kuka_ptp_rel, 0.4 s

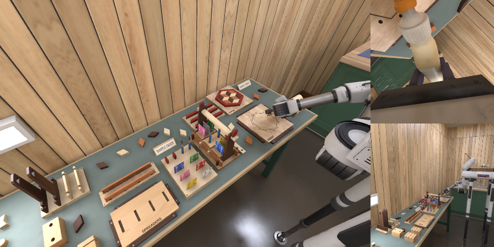R joints 89 107 -113 136 -146 101 -18, 578 -348 129, 21 -88 -43, 87 -3 49, 37. Torso joints 674. Base. Camera 258 570 809, 58 -37 -72, -57 -82 -4

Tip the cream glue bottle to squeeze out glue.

PTP_REL {A1 2.05, A2 -1.30, A3 4.80, A4 -2.32, A5 2.60, A6 -2.22, A7 35.82}
GRIP(34.5)
